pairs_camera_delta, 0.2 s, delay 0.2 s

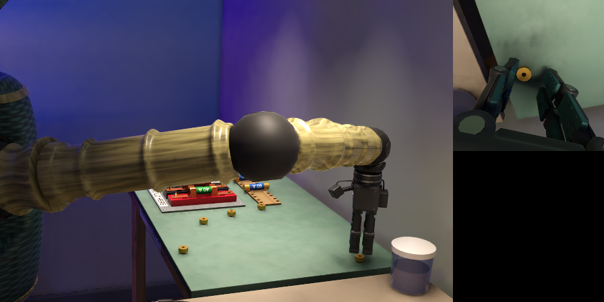R 314 212 1469, -4 97 26, 20 -24 95, 39. Base. Camera 621, 3 -97 -26

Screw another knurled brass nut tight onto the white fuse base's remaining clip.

position x=-1 y=+5 z=+1 rotation rx=-0.4 ry=-0.2 rz=-0.4 | base forward=+0 left=+0 turn_left=+0.0
